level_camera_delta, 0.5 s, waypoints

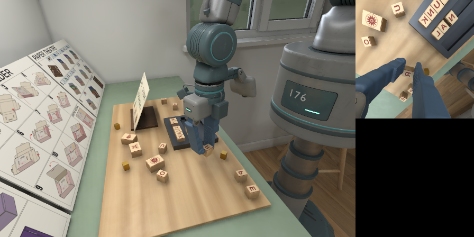R 66 312 390, 2 100 0, 80 -2 60, 23. Base. Camera 381, -2 51 86, 100 4 0

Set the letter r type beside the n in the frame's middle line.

R473497621505533492491 B500500500
